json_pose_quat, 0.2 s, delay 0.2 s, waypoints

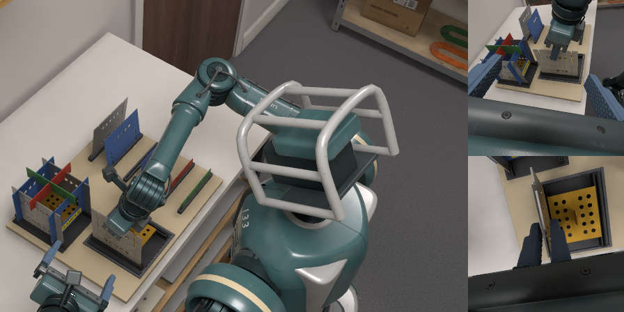R 393 99 136, 35 0 -94, 0 -100 0, 12. L 342 269 271, 34 -86 -38, -90 -17 -41, 110. Base. Camera -100 738 1416, 23 -59 -78, -85 -51 13
{"right": {"position": [0.393, 0.099, 0.136], "rotation": [0.002, 0.984, 0.000, 0.178], "gripper": 0.012}, "left": {"position": [0.342, 0.269, 0.271], "rotation": [0.201, 0.562, -0.611, 0.520], "gripper": 0.110}, "base": [0.000, 0.000, 0.000]}

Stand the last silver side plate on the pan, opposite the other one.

{"right": {"position": [0.394, 0.099, 0.144], "rotation": [0.000, 0.984, 0.004, 0.179], "gripper": 0.020}}
